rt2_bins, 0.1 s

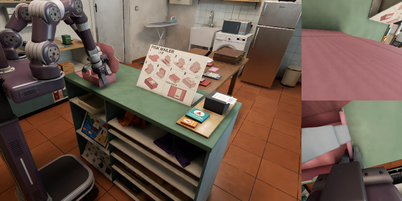R 433 -92 34, 25 -8 -97, -8 -99 7, 14. L 488 -86 80, 3 -70 -72, -2 -72 70, 0. Base. Camera -267 -1028 551, 69 52 -50, 62 -78 4

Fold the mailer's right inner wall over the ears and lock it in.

0 128 128 128 128 128 128 227 128 128 126 128 128 128 254 128 128 128
